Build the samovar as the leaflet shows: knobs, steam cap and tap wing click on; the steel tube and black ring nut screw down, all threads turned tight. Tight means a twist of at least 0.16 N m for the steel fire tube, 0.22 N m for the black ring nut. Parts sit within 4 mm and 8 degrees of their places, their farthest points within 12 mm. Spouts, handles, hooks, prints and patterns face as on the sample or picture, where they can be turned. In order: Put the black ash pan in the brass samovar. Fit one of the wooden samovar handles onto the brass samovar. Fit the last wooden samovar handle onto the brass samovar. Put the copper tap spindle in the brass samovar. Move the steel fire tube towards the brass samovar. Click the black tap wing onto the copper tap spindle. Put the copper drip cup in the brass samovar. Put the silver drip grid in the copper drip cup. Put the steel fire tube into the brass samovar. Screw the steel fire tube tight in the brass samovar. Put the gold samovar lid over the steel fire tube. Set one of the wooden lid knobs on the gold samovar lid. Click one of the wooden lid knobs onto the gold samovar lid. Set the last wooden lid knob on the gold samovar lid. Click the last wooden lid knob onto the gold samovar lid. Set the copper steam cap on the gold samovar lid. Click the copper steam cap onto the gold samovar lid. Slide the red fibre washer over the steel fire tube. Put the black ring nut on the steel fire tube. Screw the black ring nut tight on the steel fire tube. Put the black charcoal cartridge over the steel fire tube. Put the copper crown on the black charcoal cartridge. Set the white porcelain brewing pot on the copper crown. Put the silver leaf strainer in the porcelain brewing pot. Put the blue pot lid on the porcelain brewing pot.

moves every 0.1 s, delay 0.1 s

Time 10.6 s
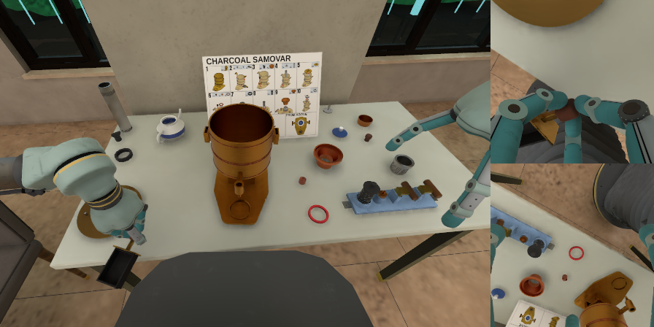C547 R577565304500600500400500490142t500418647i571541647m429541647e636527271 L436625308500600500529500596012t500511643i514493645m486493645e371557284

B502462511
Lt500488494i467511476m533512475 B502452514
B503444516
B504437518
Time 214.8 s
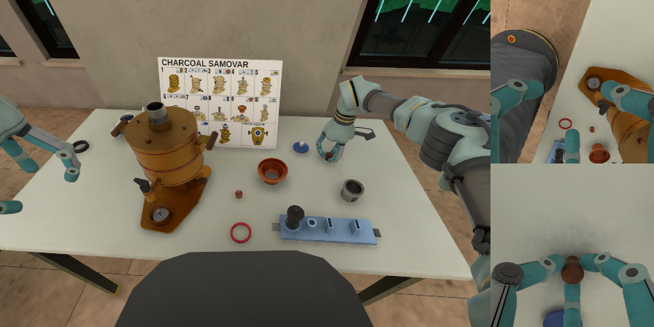C547 R574638386500600500421500439021t500482647i516510647m484509647e591563319 L422566301500600500427500568068t500542646i536479646m464479647e365529267

Rt500513493i484490490m516491491
Ri485491491
hold
hold
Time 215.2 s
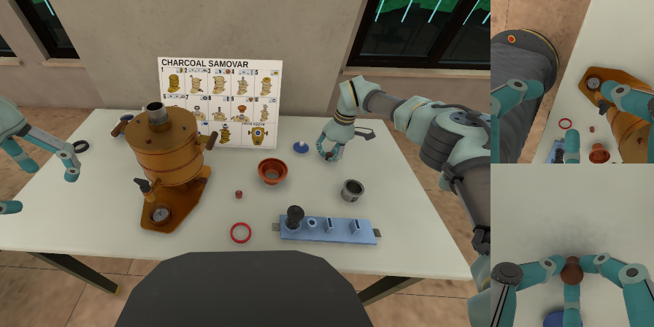C547 R574638386500600500421500439018t500483646i514509646m485509646e591563319 L422566301500600500427500568068t500542646i536479646m464479647e365529267

R501496498
R501492497
R500484494500498500500
R499475490500495500500
R497464483500492500500
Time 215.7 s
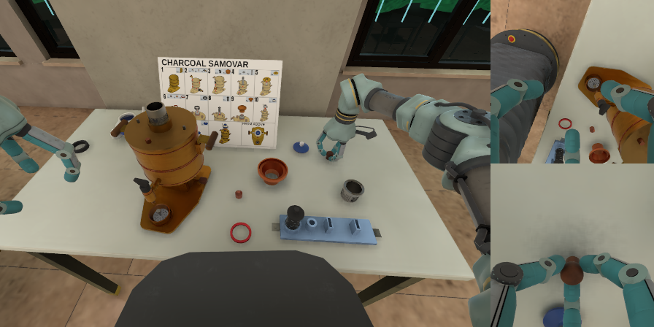C547 R574636385500600500421500439018t500483646i514509646m485509646e593561318 L422566301500600500427500568068t500542646i536479646m464479647e365529267

R497455476500490500500
R496450470500488500500
R495449466500486500500
R494450463499486500500
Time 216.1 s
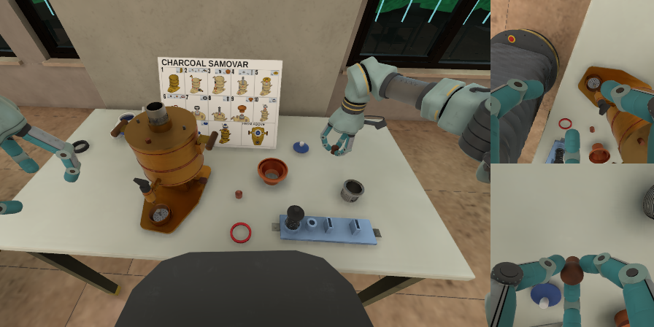C547 R573623379500600500427500431018t500483646i514509646m485509646e602552314 L422566301500600500427500568068t500542646i536479646m464479647e365529267

R494450462499486500500
R494450462499486500500
R494450462499486501500
R494451461499486501500
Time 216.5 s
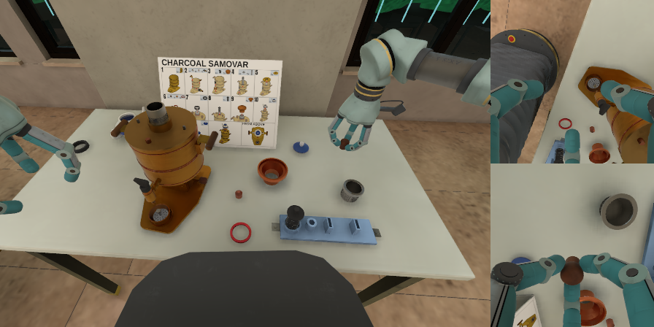C547 R571603365501600501442501418018t500483646i514509646m485509646e611540307 L422566301500600500427500568068t500542646i536479646m464479647e365529267

R495451461499486500500
R495451461499486500500
R494452462499486500500e507471482
R494457465500488500500e506474483
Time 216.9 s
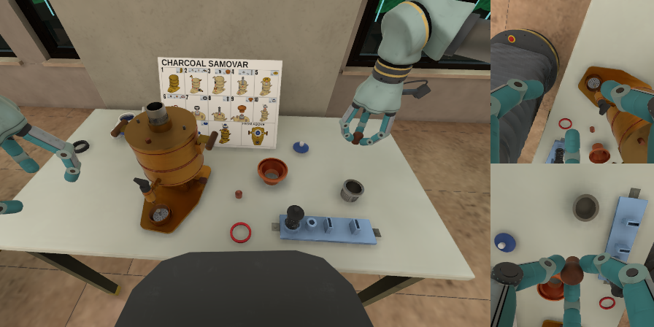C547 R569585351500600500458500409018t500483646i514509646m485509646e617530299 L422566301500600500427500568068t500542646i536479646m464479647e365529267

R495463470500489500500
R497473478499493500500i486490492m516493492
R498482486499495500500
R499491493
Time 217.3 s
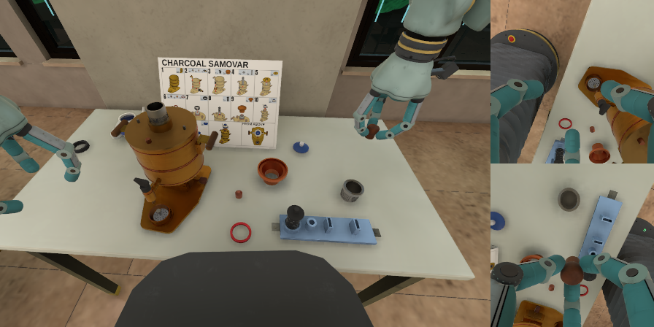C547 R567572340500600500471500404018t500483646i514509646m485509646e619522293 L422566301500600500427500568068t500542646i536479646m464479647e365529268

hold
hold
hold
L500499499
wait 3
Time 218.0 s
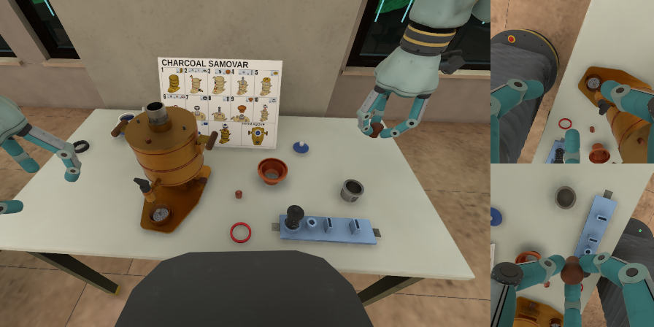C547 R567570339500600500473500404018t500483646i515509646m485509646e619521293 L422566301500600500427500568068t500542646i536479646m464479647e365529268

B499501504
B498505517
B496511535
B494517552
B493521563
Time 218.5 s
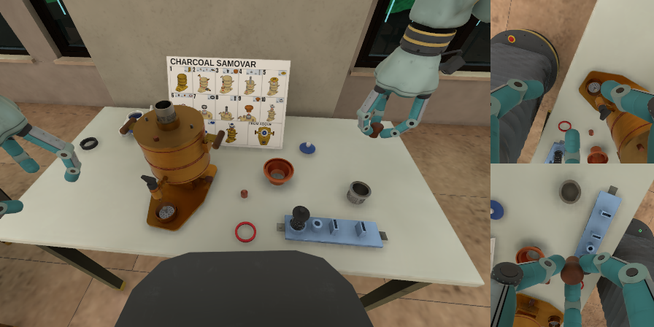C547 R566570338500600500473500404018t500483646i515509646m485509646e617521292 L422566301499600500427499568068t500542646i536479646m464479647e363529267

Rm515491492 B492522567
B492520563
B493517554
B495512539
